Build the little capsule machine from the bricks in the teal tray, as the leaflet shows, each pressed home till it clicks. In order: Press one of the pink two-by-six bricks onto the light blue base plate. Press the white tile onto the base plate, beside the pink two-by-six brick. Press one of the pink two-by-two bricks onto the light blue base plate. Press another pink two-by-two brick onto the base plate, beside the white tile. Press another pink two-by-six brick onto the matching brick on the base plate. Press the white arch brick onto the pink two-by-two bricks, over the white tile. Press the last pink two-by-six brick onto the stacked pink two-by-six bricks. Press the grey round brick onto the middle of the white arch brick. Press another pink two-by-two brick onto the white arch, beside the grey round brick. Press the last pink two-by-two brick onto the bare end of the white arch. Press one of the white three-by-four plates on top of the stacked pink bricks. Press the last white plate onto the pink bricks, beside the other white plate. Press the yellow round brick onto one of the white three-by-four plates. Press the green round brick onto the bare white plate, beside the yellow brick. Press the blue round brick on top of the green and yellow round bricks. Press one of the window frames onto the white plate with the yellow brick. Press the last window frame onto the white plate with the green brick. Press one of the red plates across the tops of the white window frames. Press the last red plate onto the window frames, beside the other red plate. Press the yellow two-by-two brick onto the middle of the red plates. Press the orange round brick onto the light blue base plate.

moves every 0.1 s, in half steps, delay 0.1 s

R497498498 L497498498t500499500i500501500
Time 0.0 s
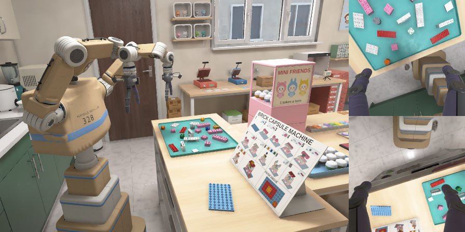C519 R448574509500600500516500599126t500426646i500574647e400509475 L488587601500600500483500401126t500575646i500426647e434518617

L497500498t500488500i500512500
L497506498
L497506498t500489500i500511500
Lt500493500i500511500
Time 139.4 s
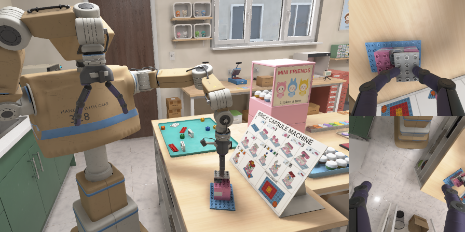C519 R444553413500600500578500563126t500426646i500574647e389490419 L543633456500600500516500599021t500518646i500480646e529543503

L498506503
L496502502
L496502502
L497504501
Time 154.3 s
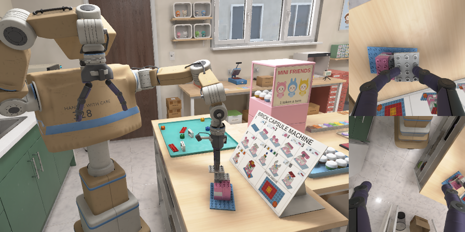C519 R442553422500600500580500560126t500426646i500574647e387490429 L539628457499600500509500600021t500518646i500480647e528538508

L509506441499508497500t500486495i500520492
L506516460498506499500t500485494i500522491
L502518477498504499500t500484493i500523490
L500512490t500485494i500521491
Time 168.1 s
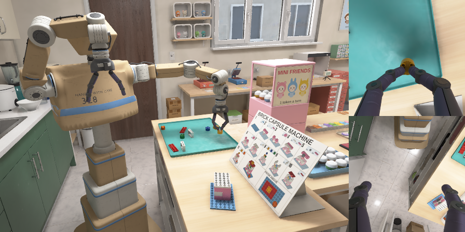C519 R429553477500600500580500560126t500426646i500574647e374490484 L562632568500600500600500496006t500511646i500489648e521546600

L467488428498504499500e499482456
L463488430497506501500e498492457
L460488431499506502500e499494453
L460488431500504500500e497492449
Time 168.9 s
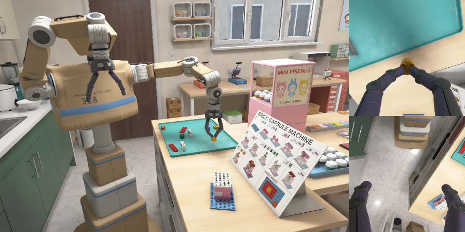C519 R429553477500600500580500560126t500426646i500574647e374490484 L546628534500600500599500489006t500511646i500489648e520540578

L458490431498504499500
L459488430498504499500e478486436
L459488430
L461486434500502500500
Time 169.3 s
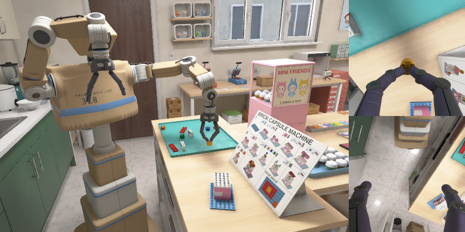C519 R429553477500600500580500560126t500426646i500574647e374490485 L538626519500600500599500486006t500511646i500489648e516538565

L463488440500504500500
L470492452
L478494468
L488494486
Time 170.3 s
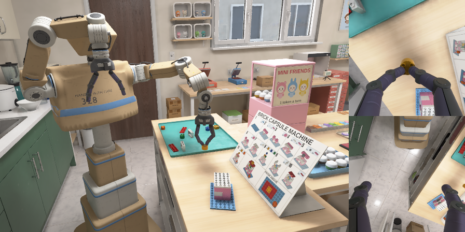C519 R429553477500600500580500560126t500426646i500574647e374490485 L532625507500600500599500484006t500511646i500489648e511538555

L497498505
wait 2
L496496502
hold
B501499500
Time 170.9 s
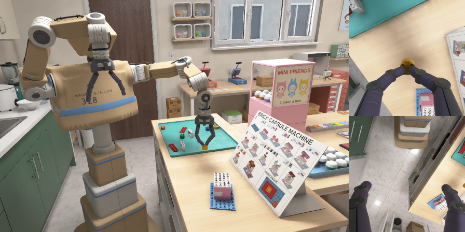C519 R429553477500600500580500560126t500426646i500574647e374490485 L532625508500600500599500484006t500511646i500489648e511538555

B506497500
B513494500
B520491500
B526488501
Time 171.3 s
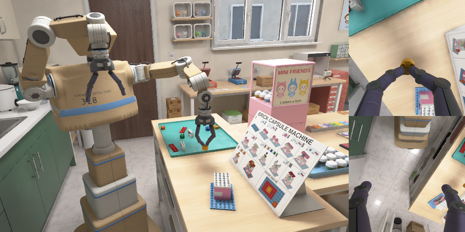C519 R429553474500600500580500560126t500426646i500574647e375490482 L532625505500600500599500484006t500511646i500489648e512538552

B531486501
B535484500
B539482500
B540481500
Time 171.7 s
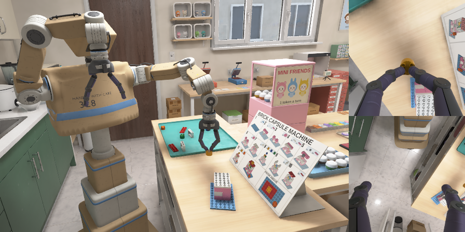C519 R433553460500600500580500560126t500426646i500574647e378490467 L536625491500600500599500484006t500511646i500489648e515538538

B541481501
B539482501
B538482500
B533484500
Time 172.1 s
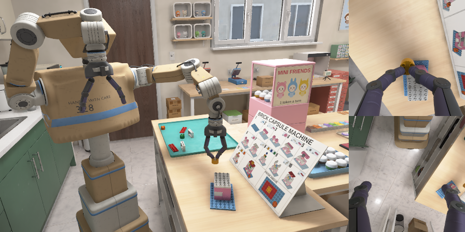C519 R437553441500600500580500560126t500426646i500574647e382490449 L540625472500600500599500485006t500511646i500489648e519538519

B529487500
B524490500
B517492501
B510495501
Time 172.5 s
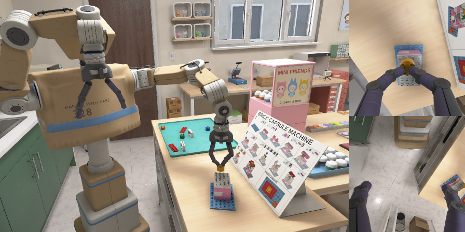C519 R440553426500600500580500560126t500426646i500574647e385490433 L543625457500600500599500485006t500511646i500489648e523538505

hold
hold
L496504499
L496512495
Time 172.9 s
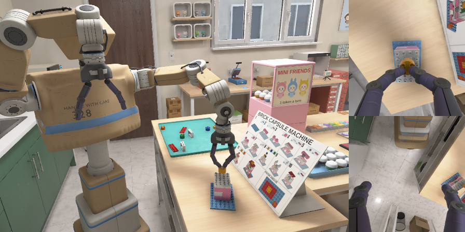C519 R440553424500600500580500560126t500426646i500574647e385490432 L543625456500600500599500485006t500511646i500489648e523538504

L496512492500502500500
L495510494
hold
hold
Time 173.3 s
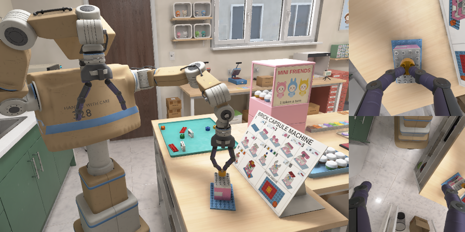C519 R441553424500600500580500560126t500426646i500574647e386490432 L543628454500600500599500484006t500511646i500489648e522540501

hold
hold
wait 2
L497496501
L496496499
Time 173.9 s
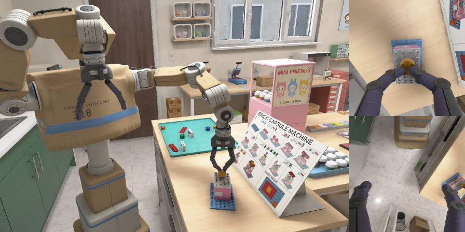C519 R441553424500600500580500560126t500426646i500574647e386490432 L543628454500600500599500484006t500511646i500489648e522540501

hold
hold
hold
L498500503501498498500
L498504506504498498500
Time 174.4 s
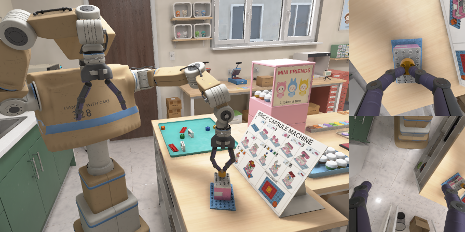C519 R441553424500600500580500560126t500426646i500574647e386490432 L543628454500600500599500484006t500511646i500489648e522540501

L497504505
L496502502
L496502502
L496506502
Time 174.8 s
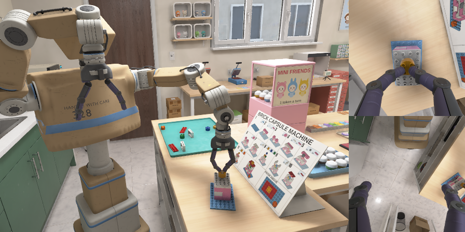C519 R441553424500600500580500560126t500426646i500574647e386490432 L543629454500600502599500485006t500511646i500489648e521541500

L496514502
L496522502t500492496i500513494
L495520504t500490496i500515493
L496514502t500488495i500518492
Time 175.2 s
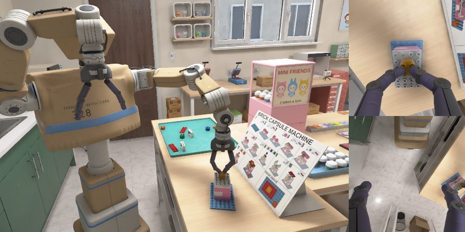C519 R440553424500600500580500560126t500426646i500574647e386490432 L543631455501600501599500485006t500512646i500489647e521542500

Lt500487494i500520491
Lt500485494i500522490
Lt500485493i500523489
Lt500489495i500517492
L498510503t500498498i500505497
L498504503t500504500i500497500
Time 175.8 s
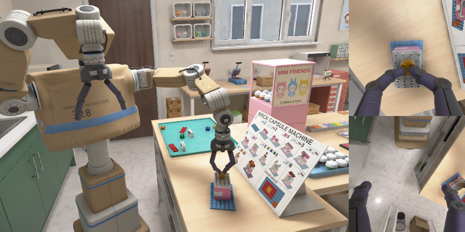C519 R440553424500600500580500560126t500426646i500574647e386490432 L543631455501600501599500485006t500512645i500489646e521543499

L498494503i500496500
L499478509t500505502i500495501
L500464524t500506501i500494501
L505470559t500503500i500497500
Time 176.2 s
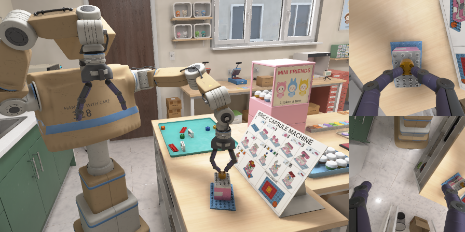C519 R441553424500600500580500560126t500426646i500574647e386490432 L544629456501600502599500485015t500516646i500485646e521541501

L511486596
L517500616500502500500
L518506625
L517508626500502500500
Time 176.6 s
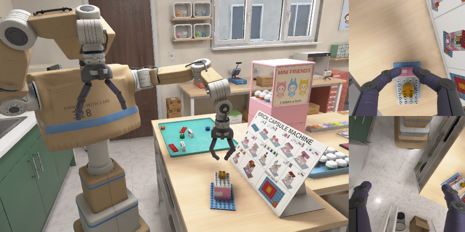C519 R441553425500600500580500560126t500426646i500574647e386490432 L548628480501600501599499484019t500518646i500483646e531539527

L515510625
L513510626502502501500
L508510625502504501500
L499510624
